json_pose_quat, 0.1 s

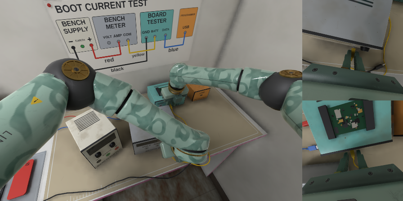R 596 -146 875, 17 4 -99, 25 -97 1, 25. L 375 -104 872, 40 7 -92, 17 -99 0, 11. Base. Head -5 46. Camera 145 -7 1379, 69 -6 -72, -9 -100 0
{"right": {"position": [0.596, -0.146, 0.875], "rotation": [0.008, -0.988, -0.124, -0.086], "gripper": 0.025}, "left": {"position": [0.375, -0.104, 0.872], "rotation": [0.020, -0.975, -0.082, -0.205], "gripper": 0.011}, "base": [0.000, 0.000, 0.000], "head": [-0.089, 0.801]}

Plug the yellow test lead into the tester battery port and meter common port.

{"right": {"position": [0.593, -0.143, 0.915], "rotation": [0.009, -0.988, -0.129, -0.082]}, "left": {"position": [0.377, -0.104, 0.872], "rotation": [0.019, -0.974, -0.081, -0.209], "gripper": 0.000}, "head": [-0.091, 0.802]}
